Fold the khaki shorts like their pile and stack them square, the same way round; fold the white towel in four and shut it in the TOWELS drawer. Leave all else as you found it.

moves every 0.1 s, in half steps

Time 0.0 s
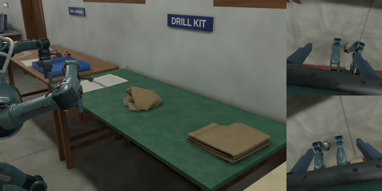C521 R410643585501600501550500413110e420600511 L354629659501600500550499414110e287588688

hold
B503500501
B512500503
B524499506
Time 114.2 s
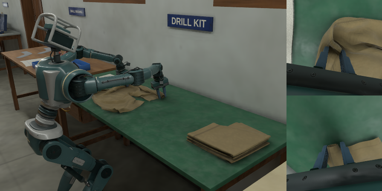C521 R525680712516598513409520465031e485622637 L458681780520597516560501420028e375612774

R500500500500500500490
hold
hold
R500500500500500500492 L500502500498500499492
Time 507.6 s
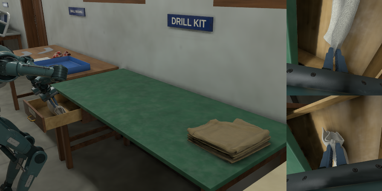C521 R339694720529593522426537444010e373618657 L312695756529593522426537444007e265635811

R477518482495500507500 L477518482495500507500
R471522477494500508500 L471522477494498508500
R469524476493500510500 L469524476493498510500
R471526477492500509500 L470526479491500511500
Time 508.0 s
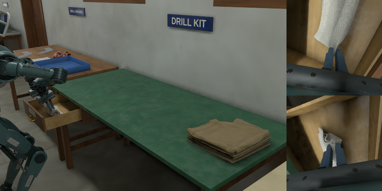C521 R333699715523596518424529442010e372621657 L306700751523596518424529442007e264639809

R473528477491500511500 L472528479491500511500
R474530480491500511500 L474530480491500511500
R477532482491500511500e498512506 L476534481491500511500
R478534484491500511500e498514506 L478534484491500511500
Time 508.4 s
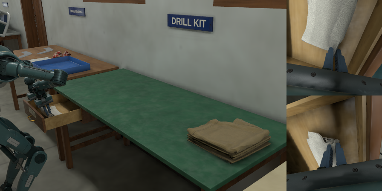C521 R328706711516598511422519441010e371625658 L300707747515598511422519440007e262643808

R483528488493500510500e497512503 L484528487492500509500
R487520490497500507500e497508501 L489520491494500508500
R493512495498500504500 L493512495
hold
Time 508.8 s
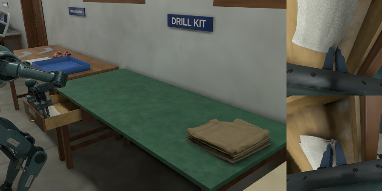C521 R326710710511599509421514440010e371627658 L298711746510599508421513439007e261645807

hold
hold
R500500500500500500510 L500500500500500500513
Le504494502
hold
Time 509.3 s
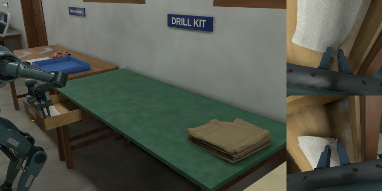C521 R326710710511599509421514440020e371627658 L298711746511599508421513440020e261645807

hold
hold
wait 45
R500500500500500500511 L500500500500500500511
hold
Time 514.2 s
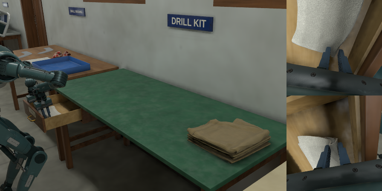C521 R326710710511599509421514440025e371627658 L298711746511599508421513439023e261645807

hold
hold
hold
hold
R499490497497500503500 L498490499499502502500
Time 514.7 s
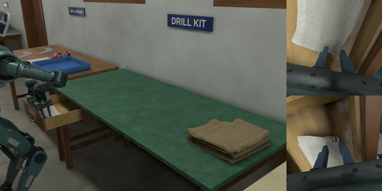C521 R325710709511599508421514440031e371627658 L298710746510599508421513440031e261645807

R497478497495498507503 L494480498496502505503
R497462497495498507500 L496464498496500505500
R498452499496500505500 L497452501498500506504
R502446501496500505500 L502446501498500506500
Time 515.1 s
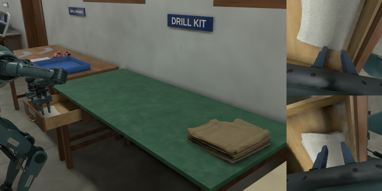C521 R325702709507600505421509439034e372622657 L297703745507600506421509440035e262641809

R505446504497500503503 L503446503497500503500
R509446508 L508446506
R513448510 L513448510499500502503
R515448511 L515448511
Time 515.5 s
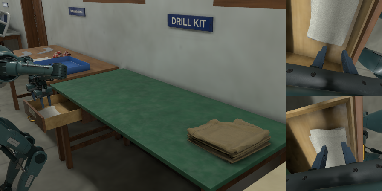C521 R327689711506600504421507439037e373615656 L299690747505600504421507440038e263636811

R515452511e504460495 L513450510
R511460509e502468496 L511460509e508472506
R506470507500500500503e501480498 L508472506
R503484503 L506484502
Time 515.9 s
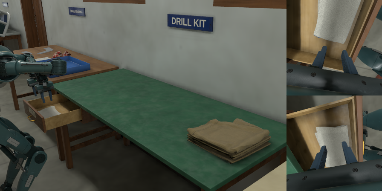C521 R329681712506600504421507439040e373608655 L302682748505600504421507439038e265630812

R502496501
hold
hold
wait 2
B495500500
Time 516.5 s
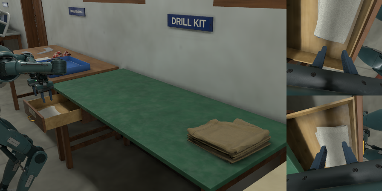C521 R329681712506600504421507439040e373608655 L302682748505600504421507439038e265630812

B484500500
B468500500
B455500500
B448500500
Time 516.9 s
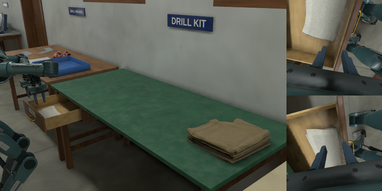C521 R320681705506600504421507439040e364608647 L292682741505600504421507439038e256630805

B448500499
B455500499
B467500500
B484500500
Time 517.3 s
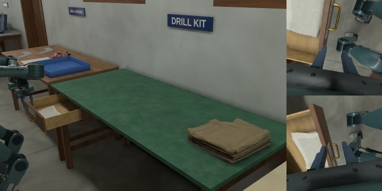C521 R303681692506600504421507439040e348608635 L275682728506600504421507440038e240630793

hold
R504502502499500502500
hold
hold
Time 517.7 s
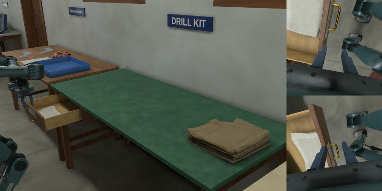C521 R304681692505600504421507439040e347608634 L276682729505600504421507440038e240630792

hold
L507508494503500497494
L513518486506500492481
L518530477510500487500
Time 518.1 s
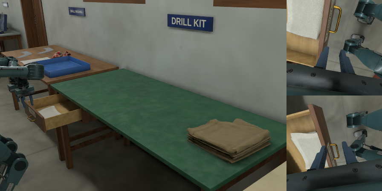C521 R304681692505600504421507439040e347608634 L278685727510599507421512440024e242631791

L524538473512500483482
L526544474514500482500
L525548476515500480496
L522552479513500479500
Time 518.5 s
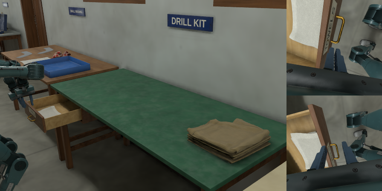C521 R304681692505600504421507439040e347608634 L283695721523596518424529442004e248637783

L519554482512500481495
L515548485511500485500
L511534489507500490500
L506516496502500494500
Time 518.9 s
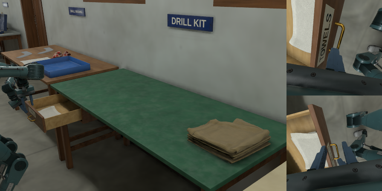C521 R304681692505600504421507439040e347608634 L286703719532592524427540445000e251642776

L503504499501500498500
hold
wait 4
L501500503
hold
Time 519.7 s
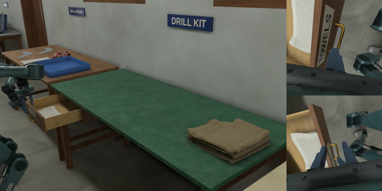C521 R304681692505600504421507439040e347608634 L287704719532591524427540445000e251643776

hold
hold
L508500506503500497500
L519500512504500495500
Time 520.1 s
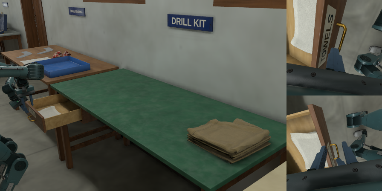C521 R304681692505600504421507439040e347608634 L288704720534591526428542445000e251642776

L528500521505500493500
L535500526506500492500
L538502529508500492500
L546502535508498491500
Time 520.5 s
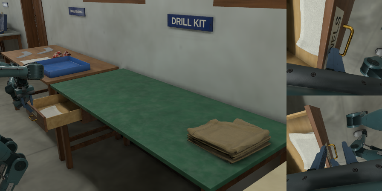C521 R303681692506600504421507439040e347608634 L294704724538588529430548447000e251641777

L551502539507500490500e503482508
L550502536507500490500
L548500536507498490500
L548500536506500492500
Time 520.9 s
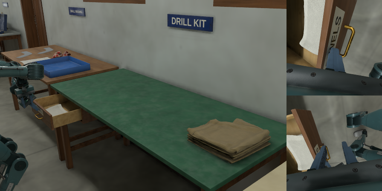C521 R303681692505600504421507439040e347608634 L302704730542585532432553449000e252638778

L550500536507500490500
L548500536508498491500
L548500536508500491500
L550500536507500490500
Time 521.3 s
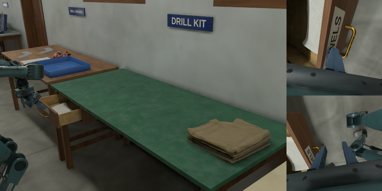C521 R303681692505600504421507439040e347608634 L310704736546581536435559452000e252637779

L550500536506498492500
L548500536506500492500e506488501
L548500536506500492500e506488501
L546500535503500493500e504492500
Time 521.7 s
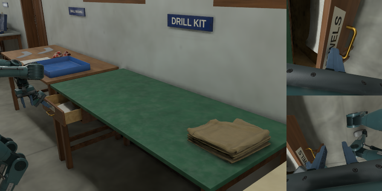C521 R304681692505600504421507439040e347608634 L319704744550577539438564454000e253635779

L546500535503500493500e505494498
L548500536505498493500
L548500536505498493500
L546500535505500493500
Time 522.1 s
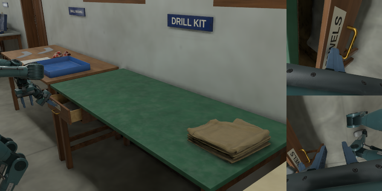C521 R304681692505600504421507439040e347608634 L327704749553575541440566455000e254634779

L546500535505500493500
L546500535505500493500
L539500530503500493500
L529500523502500494500
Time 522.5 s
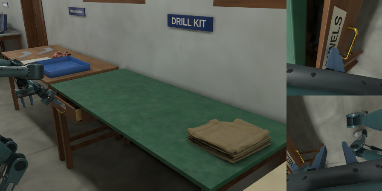C521 R304681692505600504421507439040e347608634 L334704755555572542442570457000e255634778

L518500514
hold
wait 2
L511500509
L515500511
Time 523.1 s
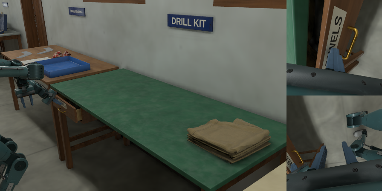C521 R304681692505600504421507439040e347608634 L336704756556571542443570457000e255634777

L516500513
L516500513
L516500513502498496500
L516500513
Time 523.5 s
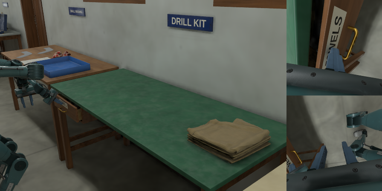C521 R304681692505600504421507439040e347608634 L338704757556571542443570457000e255634777

L516500513
L516500513
L516498513
L516498513
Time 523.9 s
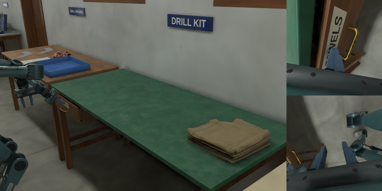C521 R304681692505600504421507439040e347608634 L339704759556571543444571457000e256634776

L516498513
L516500513e509492495
L516500513e509494495
L516500513
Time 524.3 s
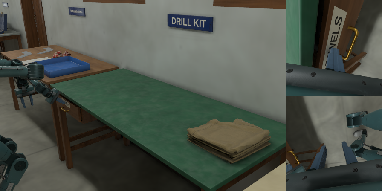C521 R304681692505600504421507439040e347608634 L341704760556571543444571457000e257633776

L516500513
L518500514
L521500518
L502502501500500500500
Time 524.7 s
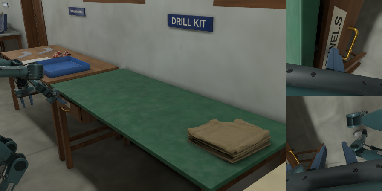C521 R303681692506600504421507439040e347608634 L342704760556571542443570457000e257633776

L502500501501500498500
hold
hold
hold
hold
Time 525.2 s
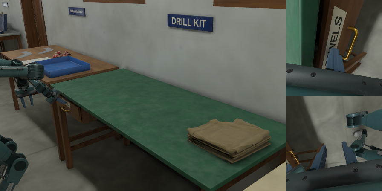C521 R304681692505600504421507439040e347608634 L342704760556571542443570457000e257633776

L492494494503498497510
L481490483505498493526
L467486471505500493500
L456482466505500493534
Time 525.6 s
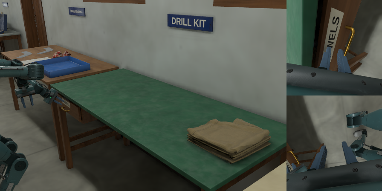C521 R304681692505600504421507439040e347608634 L338702757558568545446574459022e256634777

L452474471
L449468476501500498536e493484517
L450464481
L451466481500500500528
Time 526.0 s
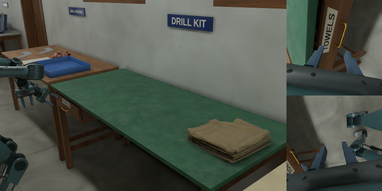C521 R304681692505600504421507439040e347608634 L328697752560566546448575460053e253631781

L461472485
L473480491
L487490495
L496496498
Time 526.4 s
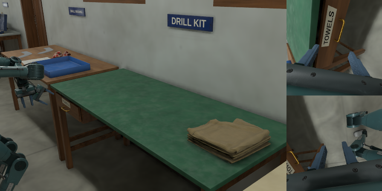C521 R304681692505600504421507439040e347608634 L320691749560566546448575460077e252630783

hold
hold
hold
hold
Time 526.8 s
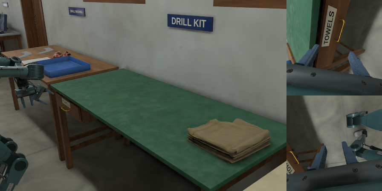C521 R304681692505600504421507439040e347608634 L320691749560566546448575460077e252630783

hold
hold
hold
hold
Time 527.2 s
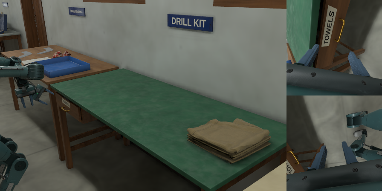C521 R304681692505600504421507439040e347608634 L320691749560566546448575460077e252630783

done
